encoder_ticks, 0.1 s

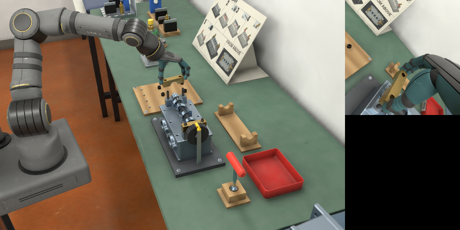R joints 106 -41 78 110 66 51 -42, 510 -23 181, 4 0 -100, 99 -12 4, 67, tips 13 -1 105, 20 79 106, 5 79 105. Torso joints 515. Base. Camera 54 -957 784, 35 73 -59, 89 -46 -4
3255,1578,2936,3300,2796,2624,1575,67,13,-1,105,20,79,106,5,79,105,515,0,0,2048

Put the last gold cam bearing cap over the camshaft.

3292,1567,2951,3283,2775,2639,1611,52,14,15,106,19,70,107,5,70,105,515,0,0,2048
